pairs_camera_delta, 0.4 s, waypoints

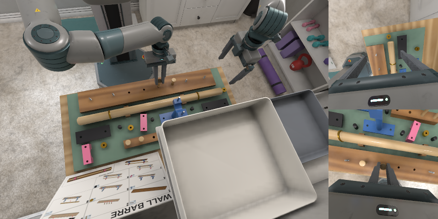R -24 -143 754, -4 55 83, -96 21 -19, 22. L 297 -191 708, -11 30 95, 26 93 -27, 128. Base. Camera 772, 11 -30 -95

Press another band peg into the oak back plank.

R: position x=-1 y=+3 z=+10 rotation rx=-0.3 ry=-0.3 rz=+0.1 grip=-22 | L: position x=+0 y=+0 z=+0 | base forward=+0 left=+0 turn_left=+0.0
